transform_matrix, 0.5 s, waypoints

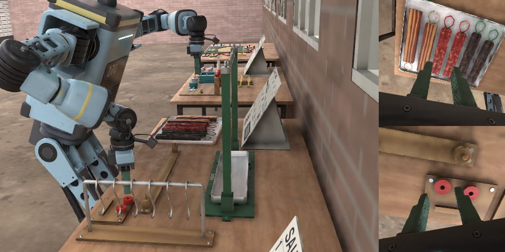R 250 -420 64, -1 1 -100, 38 -93 -1, 40. L 367 355 273, -1 1 -100, 0 -100 -1, 30. Base. Camera 617 -1490 576, -15 95 -29, 99 15 -4
right matrix: 0.926 0.377 -0.006 0.250 0.377 -0.926 0.010 -0.420 -0.002 -0.011 -1.000 0.064; gripper: 0.040
left matrix: 1.000 -0.005 -0.005 0.367 -0.005 -1.000 0.009 0.355 -0.005 -0.009 -1.000 0.273; gripper: 0.030
base: 0.000 0.000 0.000

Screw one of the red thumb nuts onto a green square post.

right matrix: 0.927 0.375 0.004 0.251 0.375 -0.927 0.005 -0.421 0.005 -0.004 -1.000 0.024
